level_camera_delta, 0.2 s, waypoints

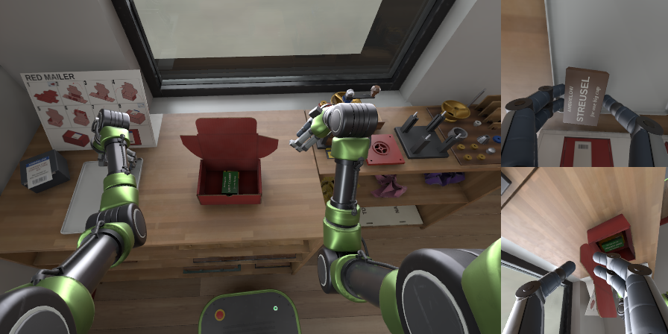R 146 579 472, -45 87 20, -41 0 -91, 26, tips 0 -22 145, 12 21 146, -12 21 147. L -481 769 503, 0 100 0, -100 0 -3, 50, tips 0 33 145, 12 -34 147, -12 -35 146. Base. Camera 819, 0 84 54, 100 0 0

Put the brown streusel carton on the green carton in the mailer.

R500500500500500500501t500499500i500499501m500500501 L523469491500499500485t500492499i500509499m500508499 B500500500
